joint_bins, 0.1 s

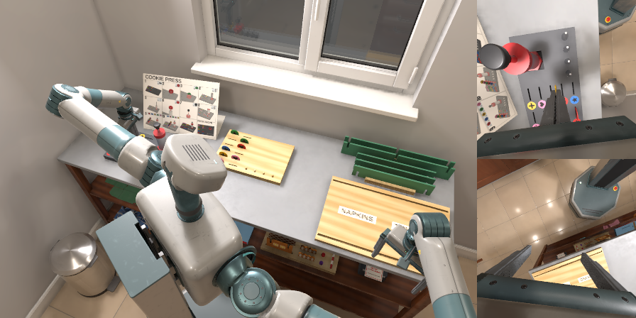R joints 106 71 -93 122 -79 98 -129, 470 -392 333, 0 0 -100, 0 100 0, 128. L joints 53 116 -97 93 -72 50 -89, 155 799 116, 0 -1 -100, -85 -52 1, 1. Torso joints 722. Base. Camera -101 -451 1330, 36 53 -77, 80 -60 -4

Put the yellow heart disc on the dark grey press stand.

128 128 128 128 128 128 128 255 136 124 122 109 135 134 111 1 128 128 128 128
